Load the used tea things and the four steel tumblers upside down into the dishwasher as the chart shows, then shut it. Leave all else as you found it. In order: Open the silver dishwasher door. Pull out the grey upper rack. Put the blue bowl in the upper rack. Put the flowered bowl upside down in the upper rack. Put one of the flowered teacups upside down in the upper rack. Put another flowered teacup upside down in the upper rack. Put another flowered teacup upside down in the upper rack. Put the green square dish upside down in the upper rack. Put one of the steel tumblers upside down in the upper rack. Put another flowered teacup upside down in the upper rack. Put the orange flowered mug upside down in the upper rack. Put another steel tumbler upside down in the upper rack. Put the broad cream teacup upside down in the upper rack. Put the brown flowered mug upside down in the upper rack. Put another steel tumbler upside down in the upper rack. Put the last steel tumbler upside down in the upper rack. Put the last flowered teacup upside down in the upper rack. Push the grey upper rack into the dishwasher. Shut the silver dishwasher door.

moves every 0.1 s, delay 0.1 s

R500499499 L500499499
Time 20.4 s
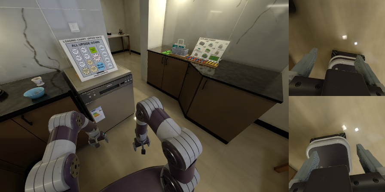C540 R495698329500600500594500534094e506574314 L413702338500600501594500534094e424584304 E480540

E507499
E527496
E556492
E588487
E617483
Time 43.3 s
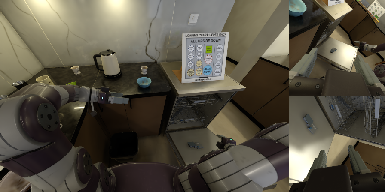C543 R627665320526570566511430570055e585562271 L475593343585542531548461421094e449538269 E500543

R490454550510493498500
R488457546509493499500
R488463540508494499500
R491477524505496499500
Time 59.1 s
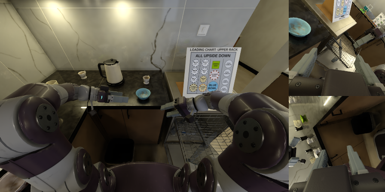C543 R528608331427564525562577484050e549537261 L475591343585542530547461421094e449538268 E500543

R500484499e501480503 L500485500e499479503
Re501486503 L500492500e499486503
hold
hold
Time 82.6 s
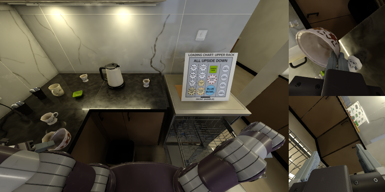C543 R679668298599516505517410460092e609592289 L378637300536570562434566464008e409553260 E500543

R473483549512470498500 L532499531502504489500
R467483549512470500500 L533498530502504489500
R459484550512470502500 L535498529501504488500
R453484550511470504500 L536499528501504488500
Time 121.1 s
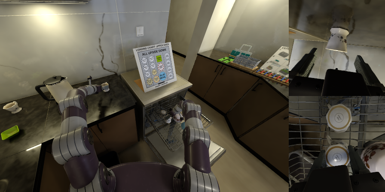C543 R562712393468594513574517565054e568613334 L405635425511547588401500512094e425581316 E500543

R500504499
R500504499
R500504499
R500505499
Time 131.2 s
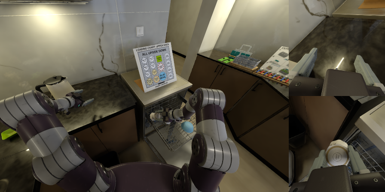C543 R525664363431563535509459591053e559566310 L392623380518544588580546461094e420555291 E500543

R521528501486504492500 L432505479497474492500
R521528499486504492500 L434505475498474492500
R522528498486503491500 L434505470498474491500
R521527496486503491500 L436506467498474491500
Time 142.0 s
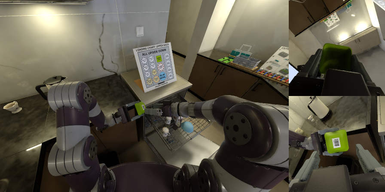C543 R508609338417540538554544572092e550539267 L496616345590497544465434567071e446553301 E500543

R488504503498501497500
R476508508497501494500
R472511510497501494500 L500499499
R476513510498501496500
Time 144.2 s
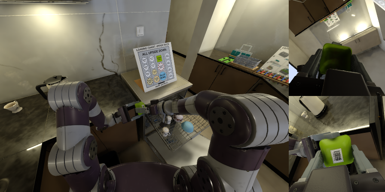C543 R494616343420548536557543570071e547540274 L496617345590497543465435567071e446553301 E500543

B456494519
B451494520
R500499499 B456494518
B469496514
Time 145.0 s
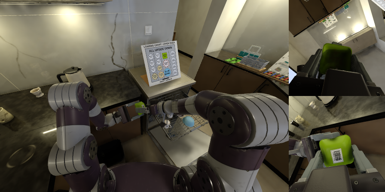C543 R494616344420548537557542570071e547540274 L496616345590497543465434567071e446553302 E500543

B516491541
B521489552
B524487562
B527486569
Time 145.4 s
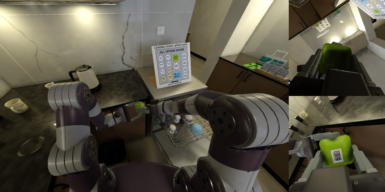C543 R494616344420548537557542570071e546540272 L496616345590497543465434567071e447553302 E500543

B529485575
B530484578
B531484579
B531484579
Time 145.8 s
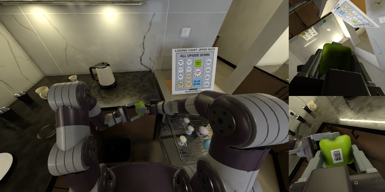C543 R494616344420548537557543570071e546540274 L496616345590497543465435567071e446553302 E500543

B530485576
B528486572
B525487564
B521488555
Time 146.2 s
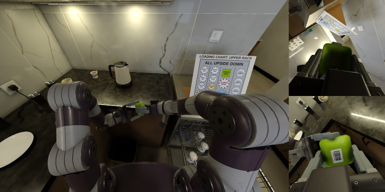C543 R494616344420548537557543570071e546540274 L496616345590497543465435567071e446553301 E500543

B517490545
B513493534
B508496522
hold
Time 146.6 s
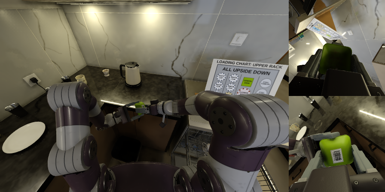C543 R494616343420548537557543570071e546540273 L496616345590497543465435567071e446553301 E500543

hold
hold
hold
hold
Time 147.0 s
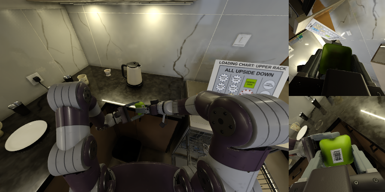C543 R494616343420548537557542570071e547540274 L496616345590497543465434567071e446553302 E500543

R500499500500500500500 L500499500500500500523
R500499499 L500499499
R500500498500500500490
R500500498500500500460
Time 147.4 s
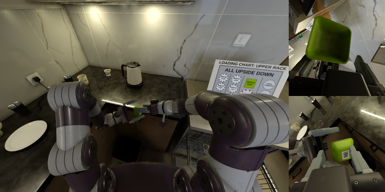C543 R494616344420547537557543570061e547540274 L496616345590497543465435567094e446553302 E500543

R500499499500500500460
R500499499500500500473
hold
hold
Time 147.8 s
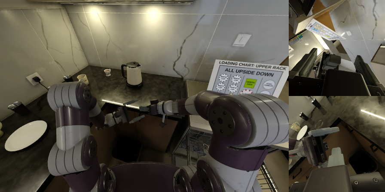C543 R494616343420547536557543570000e546540274 L496616345590497543465435567094e446553302 E500543

hold
hold
hold
hold
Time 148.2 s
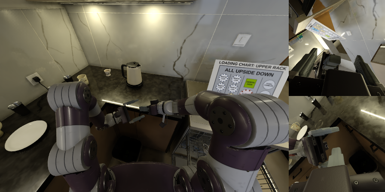C543 R494616343420547536557543570000e546540274 L496616345590497543465435567094e446553302 E500543

hold
hold
hold
hold
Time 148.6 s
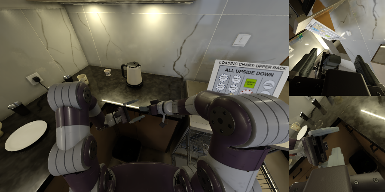C543 R494616343420547536557543570000e546540274 L496616345590497543465435567094e446553302 E500543

hold
hold
hold
B499506505
B497515513
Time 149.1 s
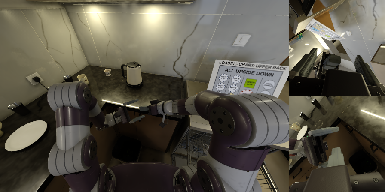C543 R494616343420547536557543570000e546540274 L496616345590497543465435567094e446553302 E500543

B496521517
B497516513
B500510501
B502512487
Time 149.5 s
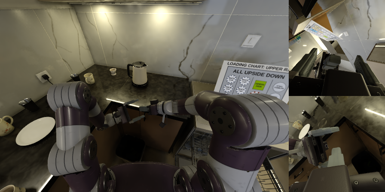C543 R495616343420548536557542570000e548540274 L496616345590496543465435567094e448553302 E500543

B503517479
B502514484
hold
hold
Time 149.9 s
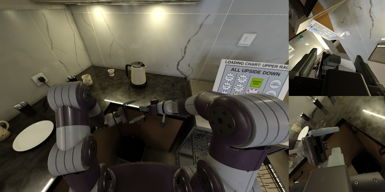C543 R494616343420547536557543570000e545540274 L496616345590497543465435567094e445553302 E500543

hold
hold
hold
hold
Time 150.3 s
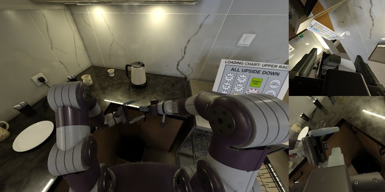C543 R494616343420547536557543570000e546540274 L496616345590497543465435567094e446553302 E500543

hold
hold
R503498498500500500510 L502525502501500509500
R504497498500500500517 L502551506503500518500
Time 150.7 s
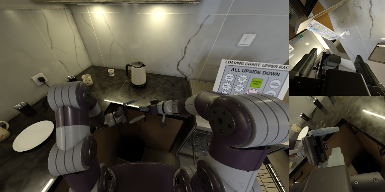C543 R494616343420547536557543570000e546540274 L496616345590497543465435567094e446553302 E500543

R505497498 L500567506504500523500
R505496498500500500518 L498570505504500525500
R506496497 L496572502504500525500
R506496496500500500521 L494571501504501525500
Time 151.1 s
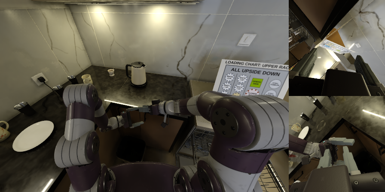C543 R496615343420548536557543570035e547540272 L496642348588520544486424563094e446562312 E500543

R505496496 L492572500505502525500
R505496497500500500519 L491571499505502524500
R505496497 L489571497504502524500
R505496497500500500514 L487570497504503524500
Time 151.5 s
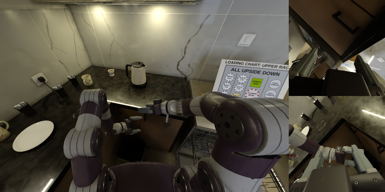C543 R498614342420548536557543570075e548539270 L493672349578545544515419557094e448577322 E500543

R505496496 L485569496504504524500
R505496496500500500505 L484569496503504525500
R506496497 L482569496503504526500
R506497497 L481569496502505526500
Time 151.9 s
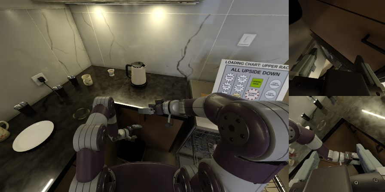C543 R501612341420548537557543570094e548539268 L488702348562566543544426551094e451595329 E500543

R505497497 L479567496501506526500
R504496497 L477565496500508527500
R505496496 L475561497498510528500
R505496496 L473554499497511528500
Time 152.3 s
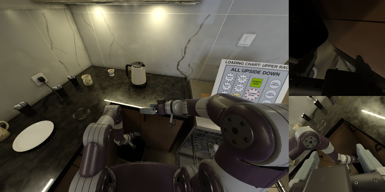C543 R503611340420548537557543570094e548538267 L479731346538584539573446543094e457614331 E500543

R505496496 L474539504495514527500
R504496496 L477522509492516525500
R504496496 L483499516491518520500
R504497497 L490482519490518515500
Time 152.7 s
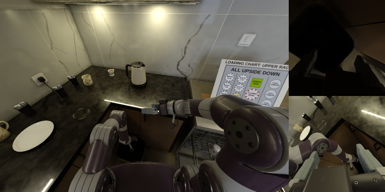C543 R505610338420548537557543570094e549538264 L469749348512595528594480528094e462625331 E500543

L496482515493511508500
R501499499 L499491507497504503500
R500499499
hold
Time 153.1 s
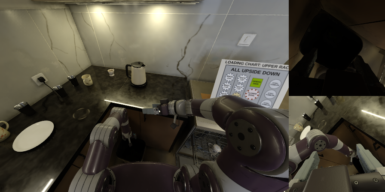C543 R506609338420548537557543570094e548538264 L466744353502599517599496512094e463619332 E500543

L500499500
R500501499 L500501500
R500504499e500505501 L500504500e500504502
R500507499e500509500 L500507500e500508502
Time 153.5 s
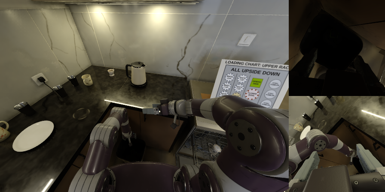C543 R506609338420548537557543570094e549538264 L466744353502599517599496512094e463619332 E500543

R500510499e500513499 L500510499e500511501
R500513499e500515500 L500513500e500514500
R499518499e500519501 L500517500e500518500
R499520499e500521501 L500520500e500521500
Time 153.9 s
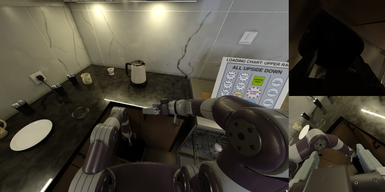C543 R506609338420548537557543570094e549538264 L466744353502599517599496512094e463619333 E500543

R500523499e500522502 L500523500e500524500
R500525499e500522504 L500525499e500526500
R500524499e500522503 L500524499e500525500
R500522499e500522502 L500522499e500523500
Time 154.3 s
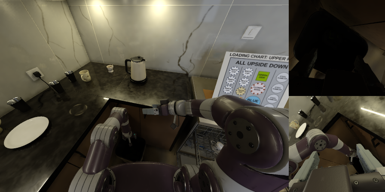C543 R506610338420548536557543570094e549538265 L466745354502599517599496512094e463620333 E500543

R500520499e500521500 L500520499e500521500
R500520499e500521500 L500520499e500521500
R500520499e500521500 L500520500e500521500
R500521499e500522501 L500521500e500522500
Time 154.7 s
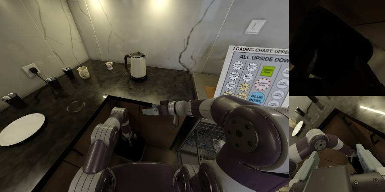C543 R506611338420548536557543570094e549539265 L466745353502599517599496512094e463621333 E500543

R500521499e500522501 L500521500e500522500
R500522499e500522501 L500522499e500523500
R500520499e500522500 L500520499e500521500
R500521499e500522501 L500521499e500522500
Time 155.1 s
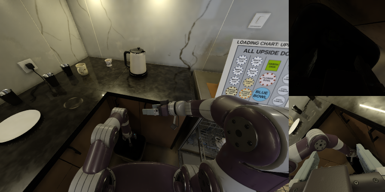C543 R506611338420548536557543570094e549539265 L466746353502599517599496512094e464622333 E500543

R500520499e500521500 L500520500e500521500
R500520499e500521500 L500520500e499521500
R500519499e500521500 L500519500e499520500
R500519499e500521500 L500519499e500520500
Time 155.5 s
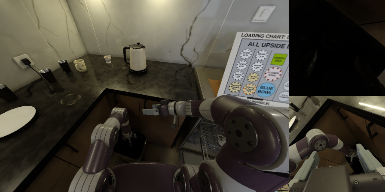C543 R506611338420548536557543570094e549538265 L466746353502599517599496512094e463620333 E500543

R500520499e500521500 L500519500e500520500
R499520499e500521500 L500520500e500521500
R499520499e500521501 L500520500e499521500
R500519500e500520501 L500519500e500520500
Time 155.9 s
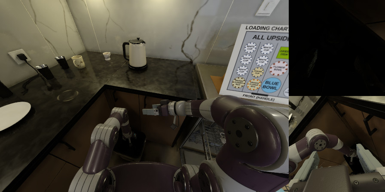C543 R506611338420548537557543570094e549539265 L466745353502599517599496512094e464621333 E500543

R500519499e500521501 L500519500e500520500
R500519499e500521500 L500519499e500520500
R500521499e500521501 L500521499e500522500
R500521499e500521501 L500521500e499522500
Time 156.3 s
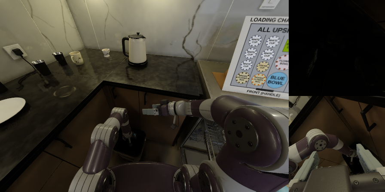C543 R506611338420548536557543570094e549538265 L466745353502599517599496512094e464620333 E500543

R500519499e500521500 L500519500e499520500
R500520499e500521501 L500519500e499520500
R500520500e500521501 L500520500e500521501
R500520500e500521501 L500520500e500521501
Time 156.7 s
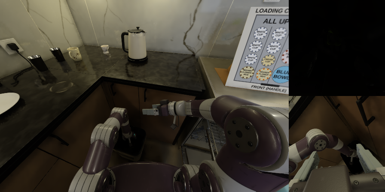C543 R506611338420548536557543570094e549538265 L466746353502599517599496512094e463620333 E500543

R500520499e500521500 L500520499e500521500
R500520499e500521500 L500520499e499521500
R500519499e500521500 L500520500e499521500
R500520499e500521501 L499520500e499521500
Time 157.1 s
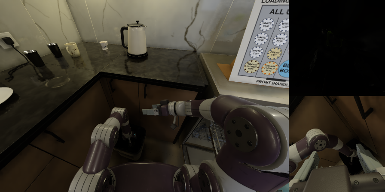C543 R506611338420548536557543570094e549539265 L466746353502599517599496512094e464621333 E500543

R500519499e500521500 L499519500e500520500
R500520499e500521501 L500520500e500521500
R500519499e500521500 L501519500e500520500
R500520500e500521501 L500520499e500521500
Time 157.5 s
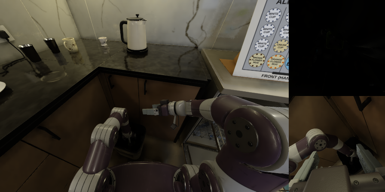C543 R506611338420548536557543570094e549539265 L466745354502599517599496512094e463621333 E500543

R500520500e500521501 L500520500e500521500
R500520499e500521500 L500520499e500521500
R500517499e500521498 L500517500e500518500
R500513499e500520496 L500513500e500514500
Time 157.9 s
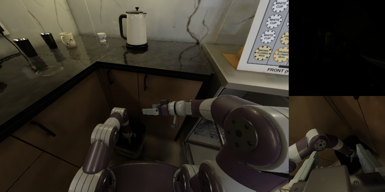C543 R506611338420548536557543570094e549539265 L466746353502599517599496512094e463621333 E500543

R499510499e500515497 L500510500e500511500
R499506499e500509499 L500506500
R500503499 L500503500
L500501500
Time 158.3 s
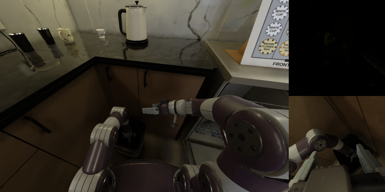C543 R506609338420548537557543570094e549538263 L466744353502599517599496512094e463618333 E500543

hold
hold
L500502501
R500500500 L498515503500499500500
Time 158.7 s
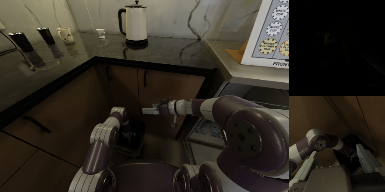C543 R506609338420548537557543570094e549538264 L466744353502599517599496512094e463619333 E500543

L496529505500497499500
L497535505
L499533505501498500500
L501526504
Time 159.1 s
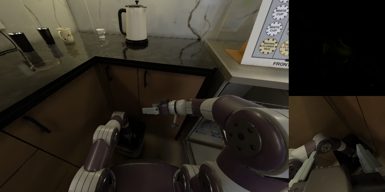C543 R506609338420548537557543570094e549538264 L465756356502599517599495515094e462629333 E500543

L501519503
L500510502
hold
hold
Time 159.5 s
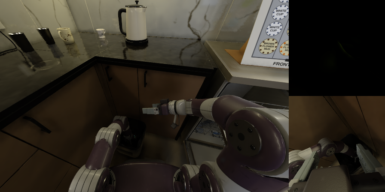C543 R506609338420548537557543570094e549538264 L465763357502598517599495516094e462639331 E500543

L500499500500500500460
L500500500500500500460
L500500500500500500460
L500500499500500500490
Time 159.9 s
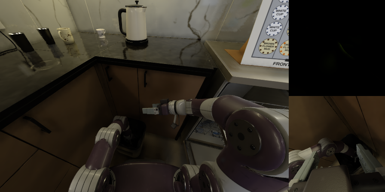C543 R506609338420548537557543570094e549538264 L465763357502598517599495516071e462639331 E500543

L500500499500500500490
L500500499500500500490
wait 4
R500499499 L500499500
R500496499 L500497500
R500493499e500494501 L500493500e500494501
R500489499e500489502 L500489501e500490500
R500486500e500485503 L501486501e500487500
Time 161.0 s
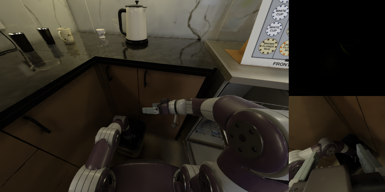C543 R506608338420548537557543570094e549537263 L465762356502599517599495516071e462637331 E500543

R500484500e500484502 L500483500e500484500
R499481499e500481501 L500480500e500481500
R499477499e500479500 L500477500e499478500
R500474499e500478499 L500474500e500475500
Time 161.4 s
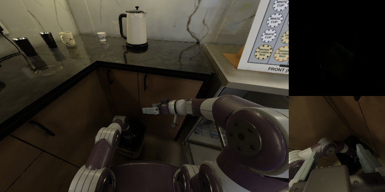C543 R506609338420548536557543570094e549537264 L465763357502598517599495516071e462637331 E500543

R501472499e500477497 L500471500e500472501
R500473499e500477498 L500473500e500474501
R500476500e500478500 L500476500e500477500
R500478500e500478501 L500478500e500479500
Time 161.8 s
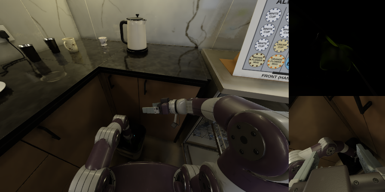C543 R506607338420548537557543570094e548538262 L465761357502598517599495516071e462637332 E500543

R500478499e500478502 L500478500e500479500
R500476499e500477501 L500477499e500478500
R500476499e500477501 L500476500e500477500
R500476499e500477501 L500475501e500477500
